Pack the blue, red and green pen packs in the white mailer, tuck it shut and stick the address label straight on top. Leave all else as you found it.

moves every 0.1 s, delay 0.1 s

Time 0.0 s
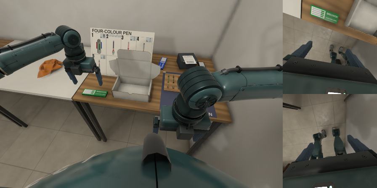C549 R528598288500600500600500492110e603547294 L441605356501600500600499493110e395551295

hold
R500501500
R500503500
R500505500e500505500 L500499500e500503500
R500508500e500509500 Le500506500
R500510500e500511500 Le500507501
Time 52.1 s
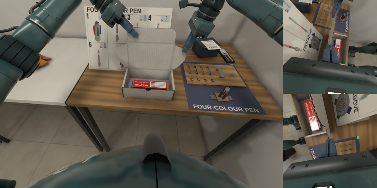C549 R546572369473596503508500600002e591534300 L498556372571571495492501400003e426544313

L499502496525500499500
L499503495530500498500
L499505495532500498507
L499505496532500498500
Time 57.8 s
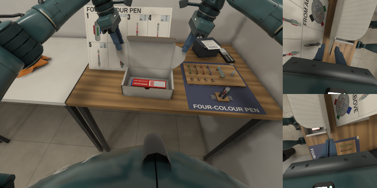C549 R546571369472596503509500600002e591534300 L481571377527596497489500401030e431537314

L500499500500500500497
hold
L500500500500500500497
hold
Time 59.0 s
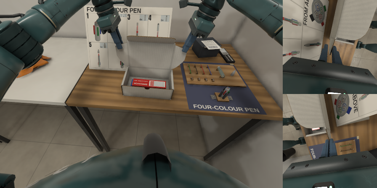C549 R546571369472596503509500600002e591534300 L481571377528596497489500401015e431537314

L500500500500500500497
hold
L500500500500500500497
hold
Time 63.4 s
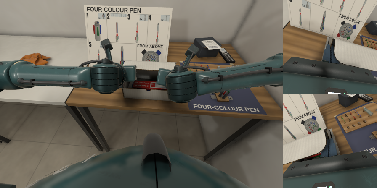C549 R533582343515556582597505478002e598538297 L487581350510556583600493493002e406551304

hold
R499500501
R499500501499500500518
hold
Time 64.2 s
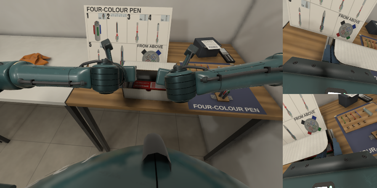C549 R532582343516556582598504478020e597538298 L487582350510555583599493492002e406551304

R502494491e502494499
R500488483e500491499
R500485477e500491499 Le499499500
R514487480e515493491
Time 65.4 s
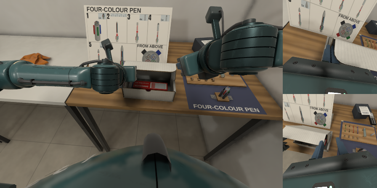C549 R537562334491566575593478530040e615522281 L487582350510555583599493492002e406550304

R481491509493474485500
R479495510493474485500e488486508
R478499512493474486500
R477501513493474486500
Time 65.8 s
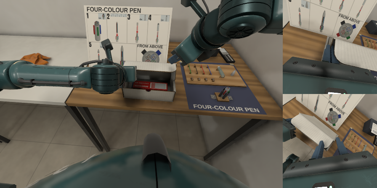C549 R529558339480576561567466566040e612517282 L487582350510556583599493492002e406550304

R476502513493473486500
R476502513494474486500
R478503512494475487500
R482510509495479489500
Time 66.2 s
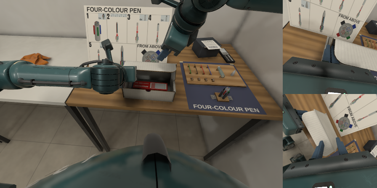C549 R518559344476587543528464589040e602515290 L487582350510556583599493492002e406550304

R488518505497485492500
R494520501498492496500
R498518499
R500511499e500500500
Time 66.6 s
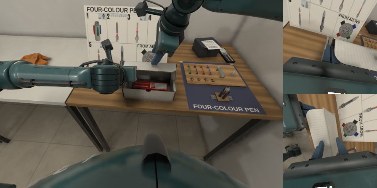C549 R513566346477591534507467594040e594517296 L487582350510556583599493492002e406550304

Re500497499
hold
hold
L500500500499500499518
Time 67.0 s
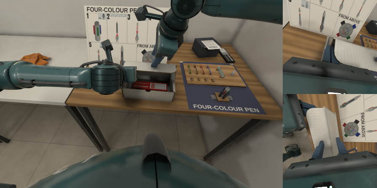C549 R513568346477591534507467594040e594517296 L487582350510555583599494492002e406551304

hold
hold
hold
L499498498
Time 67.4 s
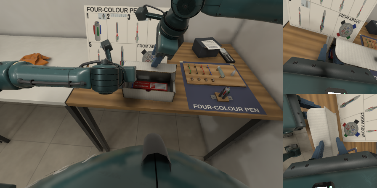C549 R514568346477591534507466594039e594517296 L487582350511556582599493492020e406551304

L496495495
L494490488
L494485479
L486484480
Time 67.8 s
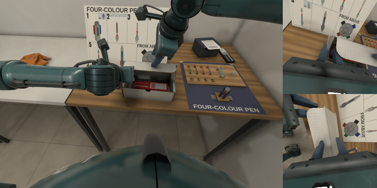C549 R513568346477591534507466594039e594517296 L485579346511556582599493492020e404550303

L471490490e471490480
L462497503498497499497e466490474
L463502513493492496500
L473504523489487492497
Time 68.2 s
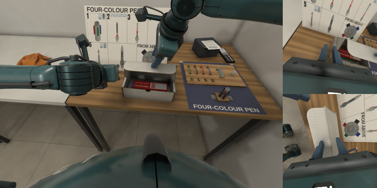C549 R514568346477591534507467594040e594517296 L473576343509558581600491496017e394546296

L485506530485482489500
L493508532483479488497
L497508532482478488500
L499508530482478487497
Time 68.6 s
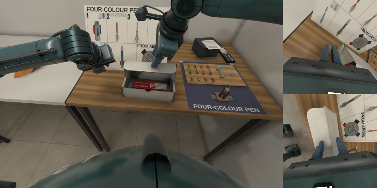C549 R513568346477591534508467594040e594518296 L466578356499575566594477527011e394546296

L503507528483478487500e526498519
L509506526483478487497
L514505523483478488500
L518507520482479488500
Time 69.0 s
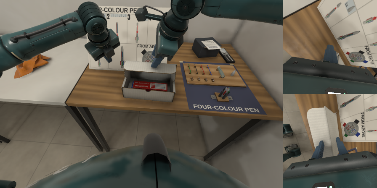C549 R513568346477591534508466594040e594518296 L470582370497592539569474567000e410546307

L523506518483479487500
L528505517483478487500
L532505515483478487500
L534505513484479488500
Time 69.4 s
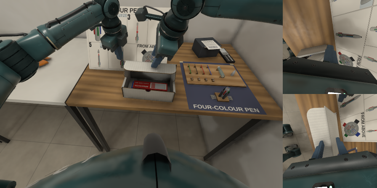C549 R513568346477591534508466594040e594518296 L480584376506599516543483589000e424546312

L535506512485481490500
L537507509488484491500
L538510502493490494500
L537513498497495497500
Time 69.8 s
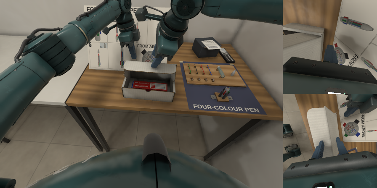C549 R513568346477591534508467594040e594518296 L497587380519598498516499599000e447544316

L533512496499498499500
L524509496
L512505498
hold
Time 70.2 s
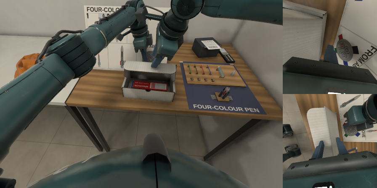C549 R513568346477591534508466594040e594518296 L509592378521598496514501599000e461543314

hold
hold
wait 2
L500500501
hold
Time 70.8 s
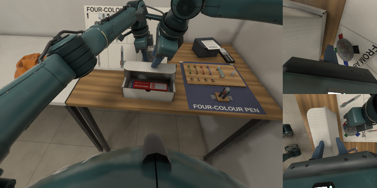C549 R513568346477591534508466594040e594518296 L509592378521598496514501599000e462544314

hold
L501508497
R500501499 L503516493501499501500
R501504496500502499500 L502516493
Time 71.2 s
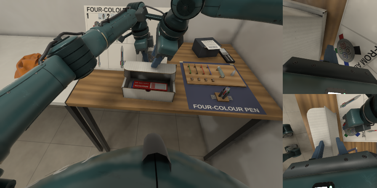C549 R513568346477591534508466594040e594518296 L510594377521598497513501599000e462544314

R501508494501504500500 L501510493e487508501
R501510494501503500500 L500505492
R501511495500502500500 L499504492
R500512498 L499502495
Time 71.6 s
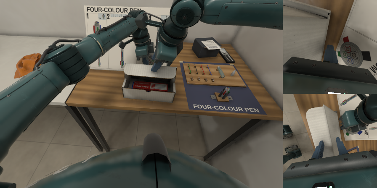C549 R514571344479591536511465593040e595518296 L510598374520598498513500599000e455549315

R501513501
R501513503
R501513506
R501511507501500500500
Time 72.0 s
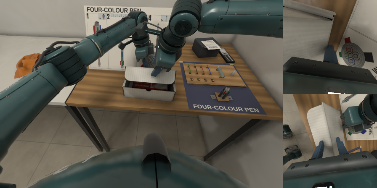C549 R514577344479591536512466593040e595520296 L510598373520598498513500599000e453551315

R501511508502501500500
R501512506504501499500
R500513504507500499500
R500512501509500499500
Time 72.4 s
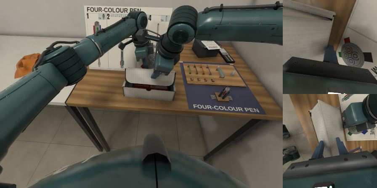C549 R514581345480590539512463592040e595522297 L510598373520598498513500599000e453551315

R500511500510500499500
R500511500510500498500
R500511499509500499500
R500511499506500499500e499503501
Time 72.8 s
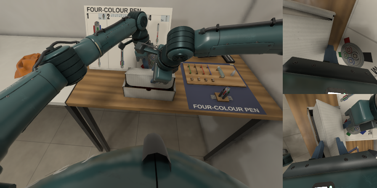C549 R514585344481584551511451586040e595524297 L510598374520598498512499599000e453551315

R500510499503500500500e499502501
R500506500502500500500
R500503501
hold
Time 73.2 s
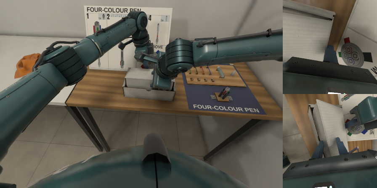C549 R514588343481582554511447584040e595525297 L510598374520598498512499599000e453551315

hold
R501502505498501499520
R502504505493501498500
R501505501487503496500
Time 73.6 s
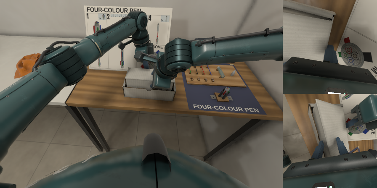C549 R514589343482584551511450586046e595525298 L510598374520598498512499599000e453551315

R499507495482504494500
R498508492483503494500
R499510493488503494500
R499511496494502496500
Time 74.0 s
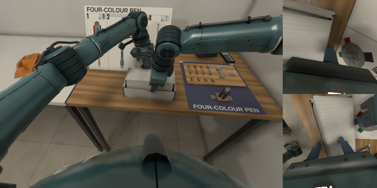C549 R514592341492595530512471595060e589525300 L510598373520598497513500599000e453551315

R500511498
R500510499
R500510499
R500507500
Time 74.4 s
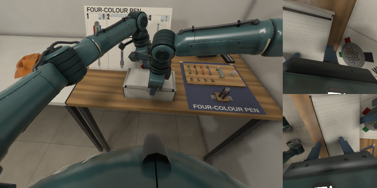C549 R514596340495596528513473596060e586526302 L510598373520598497513500599000e453551315

hold
hold
R500503500
R500505500
R500505501
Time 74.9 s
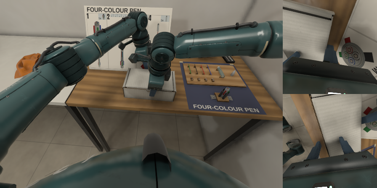C549 R514597340495596528513473595060e586527302 L510598373520598497513500599000e453551315

hold
hold
R500488500e501491498 L500487503
R501475501500500500497e503484496 L500474505
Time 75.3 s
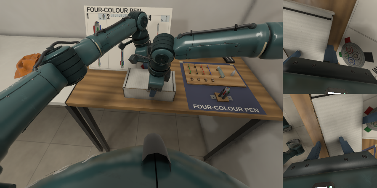C549 R514598340495596527513474596060e586528302 L510598373520598497513500599000e453551315

R506468506504500502500e510485493 L498466504
R514472512510500504497e520489489 L492467501499500499500
R525483522517502508500e535498483 L477476493497500496500
R535494531522503511497 L462487483495499495500
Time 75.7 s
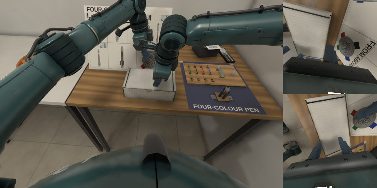C549 R518585344491592538514464592054e590522299 L507584374522598496513501599000e454543315

R541501533521504511500 L456494478495499494500
R542502532517505510497 L457495477495499494500
R542501532515505509500 L464496480495499495500
R543501532515505507497 L474498486496500496500
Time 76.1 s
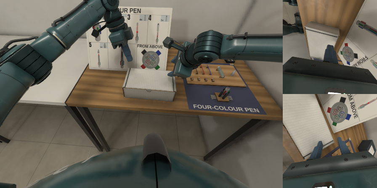C549 R536585359480575563528443577048e609528289 L489580365530595491511506599000e431549314

R544502531515504505500e522517480 L486500492
R543502531514503504497e518515482
R543502531513502502500e513515486
R544502530513501500497e510514489
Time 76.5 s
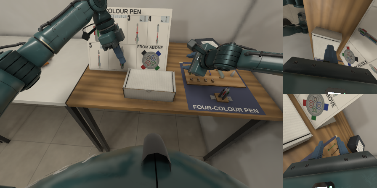C549 R555587373479558579537430561042e619537280 L484581362533594488512508599000e423552311

R544501530513499498500
R543501529511498495497
R543501529510498493500
R543503529509498491497
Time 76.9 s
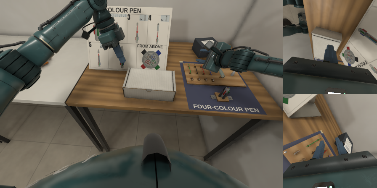C549 R574587386480544588532418548036e622541276 L484580362533594488512509599000e423552311

R543504529507497488500
R543504529505497486500
R543503529504497485500
R541504526502498484500
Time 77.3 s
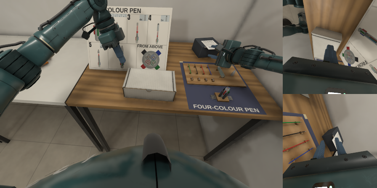C549 R594589399483539591514410541033e619542280 L484580362533594488512509599000e423552311

R535502522500499486500
R525501516500499489500
R513500509500500494500
hold
